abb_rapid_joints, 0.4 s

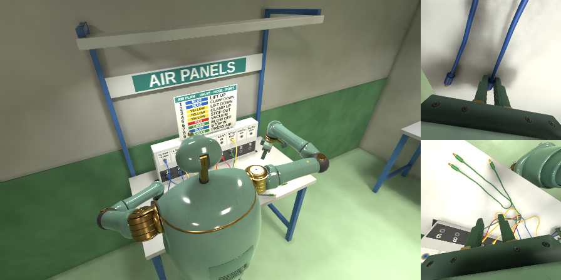R joints 94 105 -76 115 137 -110 7, 323 -498 277, 15 14 -98, -64 77 1, 31. L joints 62 35 -82 102 105 -110 -87, 378 155 15, -21 4 -98, -16 -99 0, 14. Torso joints 339. Base. Camera -472 201 1079, 76 -33 -55, -43 -90 -4
T_ROB_R: MoveAbsJ [93.6,105.2,-75.6,115.3,137.3,-109.6,6.5], vmax, fine, tool0;
T_ROB_R: g_MoveTo 31.5;
T_ROB_L: MoveAbsJ [61.6,35.5,-82.2,102.4,105.2,-109.8,-87.4], vmax, fine, tool0;
T_ROB_L: g_MoveTo 13.7;
Set_torso [339.3];
Set_base [0.0,0.0,0.0];

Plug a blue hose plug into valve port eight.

T_ROB_L: MoveAbsJ [67.1,38.5,-83.1,110.0,112.8,-111.4,-74.8], vmax, fine, tool0;
T_ROB_L: g_MoveTo 0.3;
Set_base [0.2,0.0,0.0];
